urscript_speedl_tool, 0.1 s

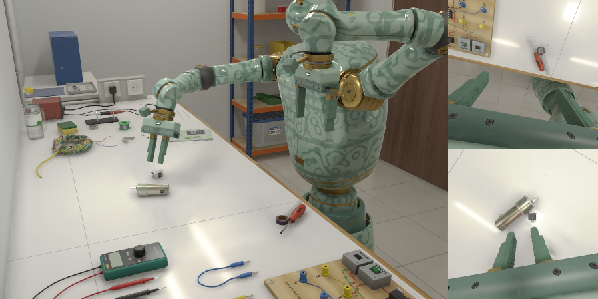R -218 496 1267, -18 91 -37, -92 -3 38, 25. L 206 289 983, 0 100 0, -38 0 92, 110. Camera 592, 0 35 94, 100 1 0

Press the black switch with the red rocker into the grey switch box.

speedl(in_tool([0.003, 0.040, 0.095, -0.06, 0.11, 0.52]), a=5) # right
rq_move(196) # right
speedl(in_tool([0.000, 0.000, 0.000, 0.00, 0.00, 0.00]), a=5) # left
rq_move(0) # left
